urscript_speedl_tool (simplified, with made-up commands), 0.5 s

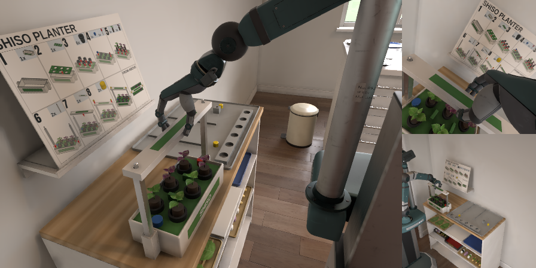R -73 311 562, -9 99 -13, -91 -3 41, 40, tips 15 19 124, 21 74 125, 4 74 125. Base. Camera 1438, -2 51 86, 100 4 0

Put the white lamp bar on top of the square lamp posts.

speedl(in_tool([0.000, 0.000, 0.000, 0.00, 0.00, 0.00]), a=5)
rq_move(110)
set_thumb([0.000, -0.022, 0.000])
set_index([0.000, 0.021, 0.000])
set_middle([0.001, 0.016, 0.000])
set_base([0.000, 0.000, 0.000])
